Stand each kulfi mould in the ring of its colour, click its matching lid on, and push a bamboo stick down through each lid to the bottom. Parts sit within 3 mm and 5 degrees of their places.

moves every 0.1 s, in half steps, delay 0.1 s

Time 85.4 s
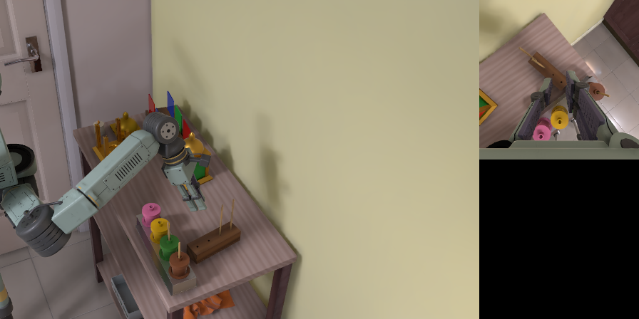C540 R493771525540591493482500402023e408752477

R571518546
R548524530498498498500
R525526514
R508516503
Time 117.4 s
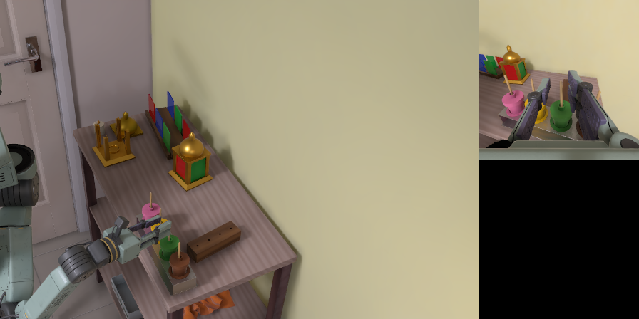C540 R466783508572514568569500428030e371849478

R521524516
R509512509
hold
hold
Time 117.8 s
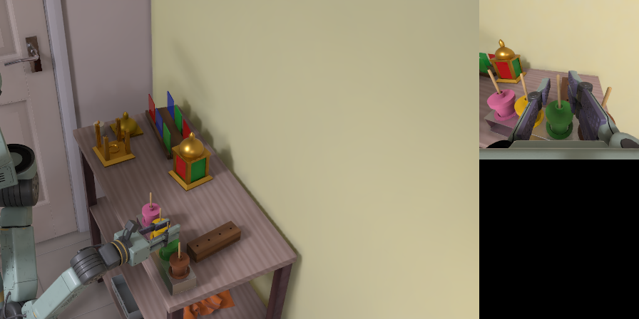C540 R470788511572514568569500427030e372851480

hold
R500500500500500500470
hold
hold
hold
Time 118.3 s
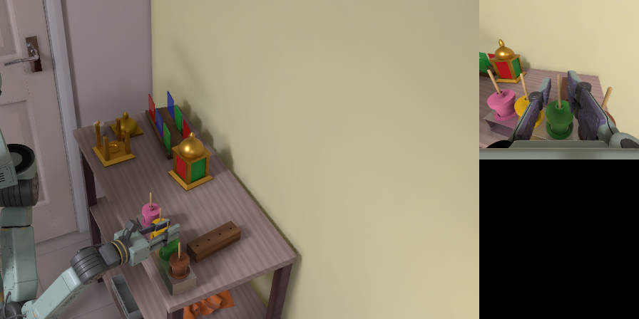C540 R470787511572514568569500427020e372851480

hold
hold
hold
hold
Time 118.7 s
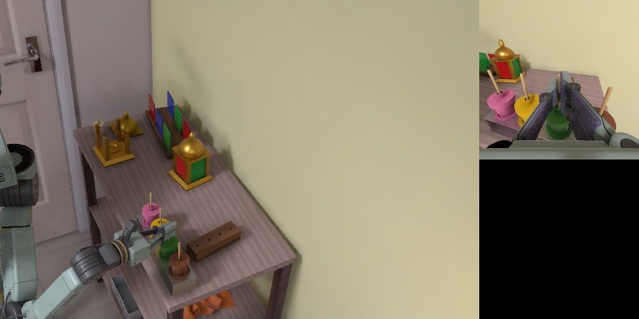C540 R470787511572514568569500427003e372851480

R500498498
R502498498
R504496498498500502500
R504496500496500506500
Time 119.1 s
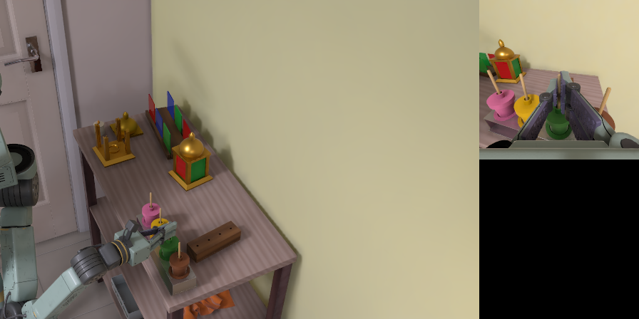C540 R470787511572515568569500427003e373850479

R502496502496500506500
hold
hold
hold
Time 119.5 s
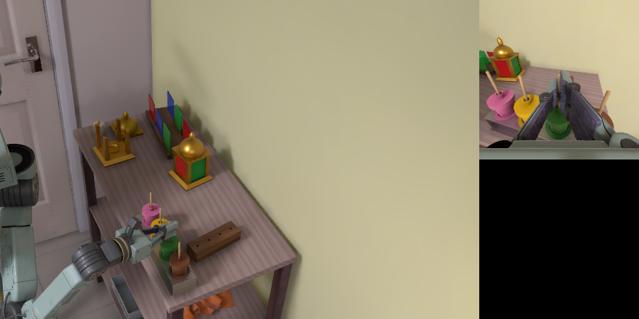C540 R471787511572518568569500427003e373848477

R500500500
R500504500
R500508500
R500510500
R500510500
R502514502
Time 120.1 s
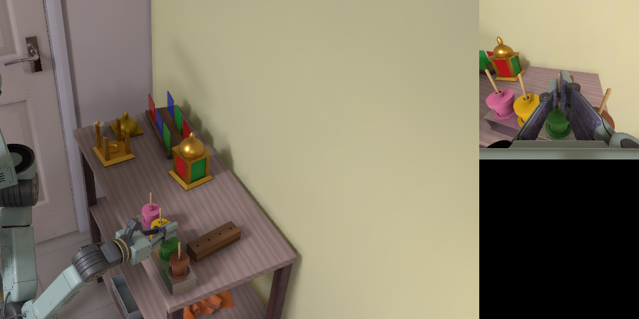C540 R470788511572517568569500427003e373850478

R502518502498500502500
R502520502
R502518502
hold
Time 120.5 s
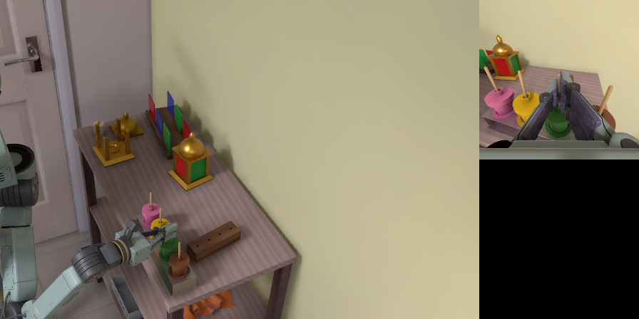C540 R470789511572517567568499427003e372851480

hold
hold
R504512500
R504516500
R504516502
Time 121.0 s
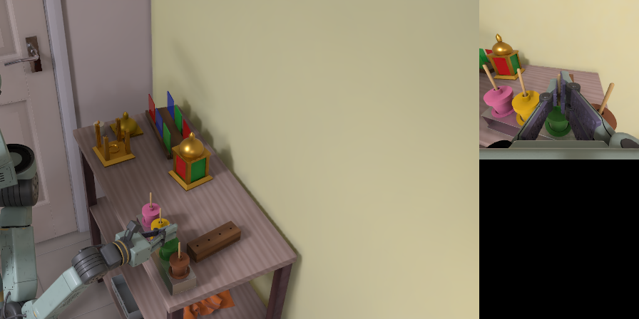C540 R470790511572517567569500427003e372851480

R504516502
hold
hold
R502510500500500504524
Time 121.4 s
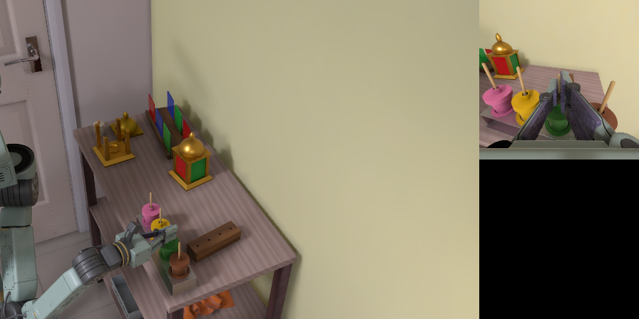C540 R470791511572517567568499427003e372852480

R502506500
R502502500
R498492498
R489494489
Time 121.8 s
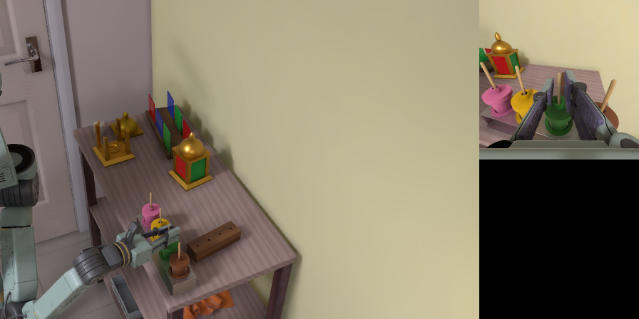C540 R470791511572518567568500427026e372851480

R478494478
R467480461498500500500
R460460447498498502500e479460462
R465440437496496504500
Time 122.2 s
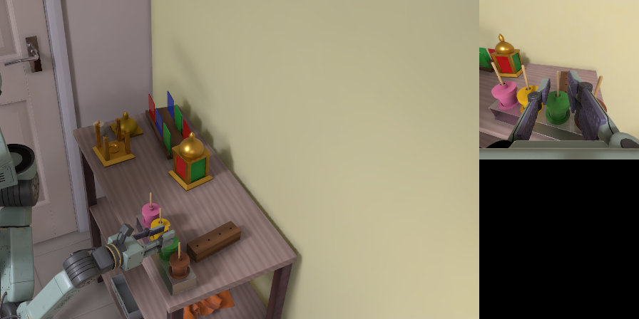C540 R464786503571519567569500427030e369847476

R473430436496496504500
R481426440496496506500
R488430447496496504500
R495446461498498502500
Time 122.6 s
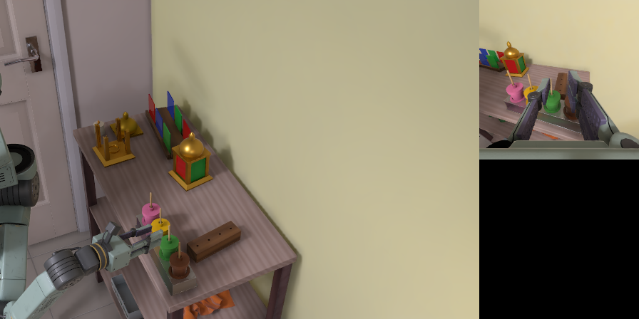C540 R459770490568524569571500430030e369830464

R498464476
R499482488
hold
hold
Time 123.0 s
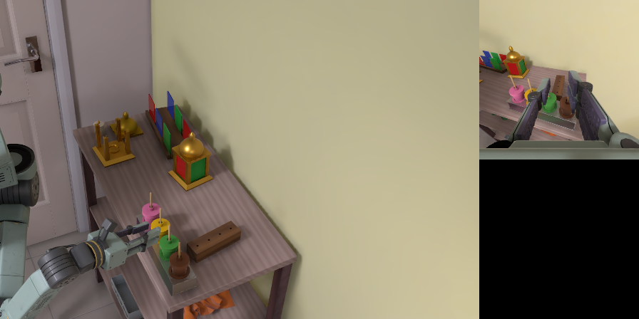C540 R459765487568524569571500430030e370826462

hold
hold
hold
hold
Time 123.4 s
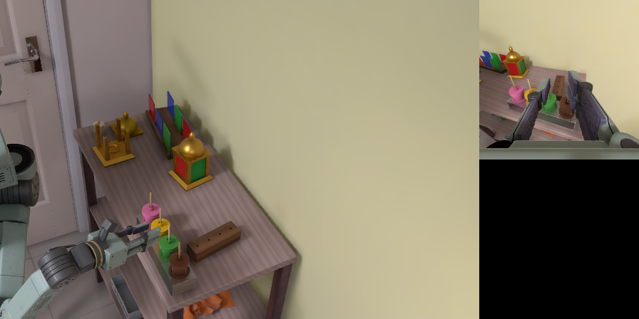C540 R459766487568524569571500430030e370826462

hold
hold
hold
hold
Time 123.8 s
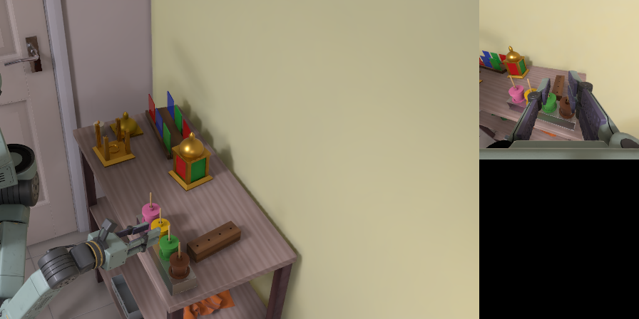C540 R459766487568524569571500430030e370826462

done
